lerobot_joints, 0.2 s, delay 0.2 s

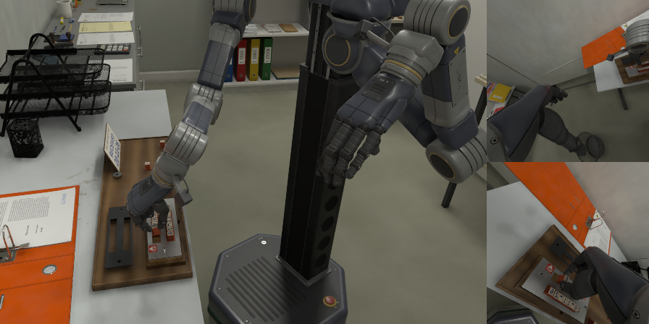R joints -36 51 -20 48 -14 -98 66, 509 86 822, -24 -12 -96, 89 -42 -17, 2, tips 15 34 124, 16 59 126, 6 44 66, -10 41 59, -21 41 53. L joints -87 -67 146 114 81 -112 3, 322 430 1111, 0 0 -100, -100 0 0, 96, tips 15 12 123, 21 -106 124, 4 -106 125, -13 -107 122, -28 -104 102. Torso joints 576. Base. Camera 810 773 1461, -53 -66 -54, -79 61 4
{"right_j1.pos": -35.5, "right_j2.pos": 50.8, "right_j3.pos": -19.6, "right_j4.pos": 47.8, "right_j5.pos": -14.3, "right_j6.pos": -98.2, "right_j7.pos": 66.2, "right_grip.pos": 2, "right_thumb_x.pos": 15.0, "right_thumb_y.pos": 34.1, "right_thumb_z.pos": 124.5, "right_index_x.pos": 15.7, "right_index_y.pos": 58.6, "right_index_z.pos": 125.6, "right_middle_x.pos": 6.5, "right_middle_y.pos": 44.1, "right_middle_z.pos": 66.1, "right_ring_x.pos": -9.5, "right_ring_y.pos": 41.0, "right_ring_z.pos": 59.0, "right_little_x.pos": -21.3, "right_little_y.pos": 41.1, "right_little_z.pos": 53.3, "left_j1.pos": -87.3, "left_j2.pos": -66.6, "left_j3.pos": 146.0, "left_j4.pos": 114.3, "left_j5.pos": 80.7, "left_j6.pos": -112.1, "left_j7.pos": 3.3, "left_grip.pos": 100, "left_thumb_x.pos": 15.0, "left_thumb_y.pos": 12.0, "left_thumb_z.pos": 123.1, "left_index_x.pos": 21.1, "left_index_y.pos": -105.7, "left_index_z.pos": 124.2, "left_middle_x.pos": 4.0, "left_middle_y.pos": -106.2, "left_middle_z.pos": 125.3, "left_ring_x.pos": -12.5, "left_ring_y.pos": -106.9, "left_ring_z.pos": 121.5, "left_little_x.pos": -28.1, "left_little_y.pos": -104.4, "left_little_z.pos": 102.2, "t1.pos": 575.8, "forward.pos": 0.0, "left.pos": 0.0, "turn_left.pos": 0.0}

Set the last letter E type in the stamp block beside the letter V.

{"right_j1.pos": -35.3, "right_j2.pos": 49.4, "right_j3.pos": -19.7, "right_j4.pos": 47.1, "right_j5.pos": -14.4, "right_j6.pos": -95.9, "right_j7.pos": 66.8, "right_grip.pos": 0, "right_thumb_x.pos": 15.1, "right_thumb_y.pos": 40.6, "right_thumb_z.pos": 122.4, "right_index_x.pos": 16.6, "right_index_y.pos": 52.3, "right_index_z.pos": 123.8, "right_middle_x.pos": 6.4, "right_middle_y.pos": 44.1, "right_middle_z.pos": 65.8, "right_ring_x.pos": -9.7, "right_ring_y.pos": 40.6, "right_ring_z.pos": 59.6, "right_little_x.pos": -20.7, "right_little_y.pos": 40.7, "right_little_z.pos": 53.9, "left_j1.pos": -87.3, "left_j2.pos": -66.5, "left_j3.pos": 146.0, "left_j4.pos": 114.2, "left_j5.pos": 80.7, "left_j6.pos": -112.1, "left_j7.pos": 3.2, "left_grip.pos": 100, "left_thumb_x.pos": 15.0, "left_thumb_y.pos": 12.0, "left_thumb_z.pos": 123.1, "left_index_x.pos": 21.1, "left_index_y.pos": -105.7, "left_index_z.pos": 124.2, "left_middle_x.pos": 4.0, "left_middle_y.pos": -106.2, "left_middle_z.pos": 125.3, "left_ring_x.pos": -12.5, "left_ring_y.pos": -106.9, "left_ring_z.pos": 121.5, "left_little_x.pos": -28.1, "left_little_y.pos": -104.4, "left_little_z.pos": 102.2, "t1.pos": 575.8, "forward.pos": 0.0, "left.pos": 0.0, "turn_left.pos": 0.0}
